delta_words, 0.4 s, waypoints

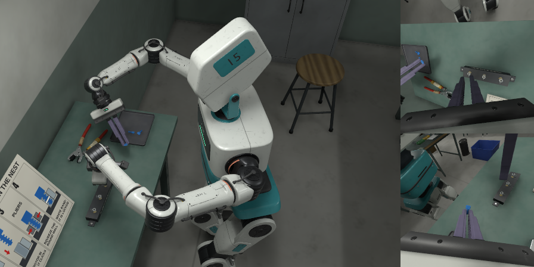R -283 1294 1099, 45 75 -49, -89 32 -33, 7. L -340 1291 924, -11 93 34, 2 35 -94, 16. Base. Camera 1403, 1 75 66, 100 -2 0

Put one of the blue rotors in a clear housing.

R left 6 up 6 near 28 tipnear 9 ccw 7 tipleft 2 close 6 L right 42 up 23 away 70 tipaway 17 ccw 9 B500500500
